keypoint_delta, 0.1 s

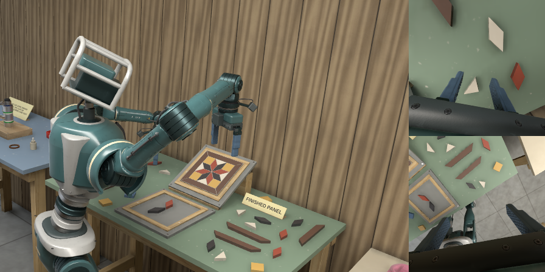R 105 523 1455, 0 100 0, 51 0 -86, 110. L -167 856 2120, -4 100 -1, -6 0 100, 52. Base. Camera 923, 2 32 95, 100 -8 0

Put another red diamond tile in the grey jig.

R500500500 L491502559505500501503500500 B500500500
